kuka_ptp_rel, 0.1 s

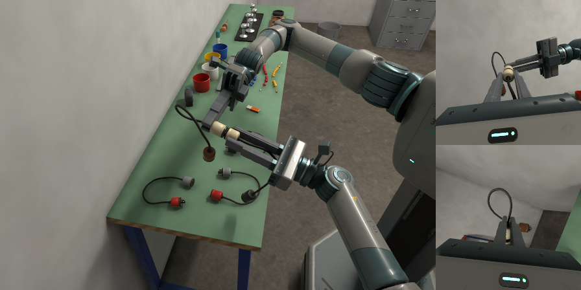R joints 109 96 -101 130 -99 18 -90, 574 -376 350, 85 51 -17, -2 -28 -96, 10. L joints 74 2 -88 114 -25 -52 -87, 535 -316 332, 53 -82 22, -85 -53 6, 31. Torso joints 642. Camera 850 141 829, -37 -63 -69, -85 53 -3

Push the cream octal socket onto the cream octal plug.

R: GRIP(0.0)
L: GRIP(20.8)
